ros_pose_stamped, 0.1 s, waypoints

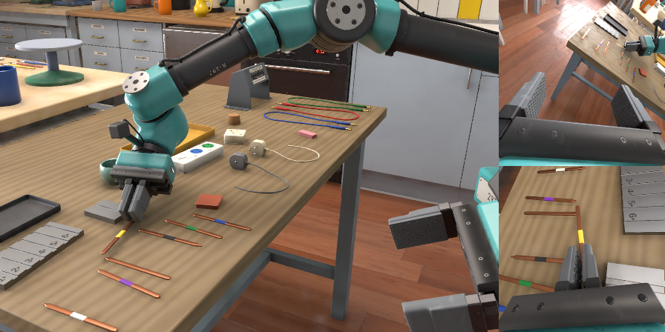R 835 -37 832, 20 80 -56, 97 -24 -1, 7. L 493 301 944, 91 -22 -36, -14 -96 25, 94. Camera 659 683 1214, -3 -92 -39, -100 3 1
right_pose: {position: {x: 0.8346, y: -0.0370, z: 0.8318}, orientation: {x: -0.697, y: -0.543, z: -0.367, w: 0.290}}
right_gripper: {position: 0.0065}
left_pose: {position: {x: 0.4931, y: 0.3011, z: 0.9439}, orientation: {x: 0.823, y: 0.013, z: 0.548, w: 0.145}}
left_gripper: {position: 0.0940}

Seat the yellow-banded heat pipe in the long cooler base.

right_pose: {position: {x: 0.8346, y: -0.0370, z: 0.8579}, orientation: {x: -0.696, y: -0.545, z: -0.364, w: 0.292}}
right_gripper: {position: 0.0000}
left_pose: {position: {x: 0.4929, y: 0.3011, z: 0.9440}, orientation: {x: 0.823, y: 0.013, z: 0.549, w: 0.145}}
